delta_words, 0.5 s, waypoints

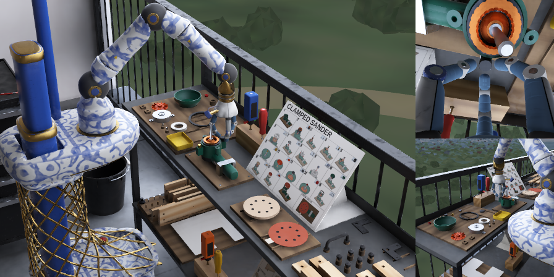R 66 1203 2096, -2 100 -4, -19 4 98, 25, tips 0 -23 146, 22 13 146, -12 7 146. Base. Camera 1298, 0 50 86, 100 0 0

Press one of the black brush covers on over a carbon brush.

R up 9 open 7t500500500i499499500m492505501 B500500500
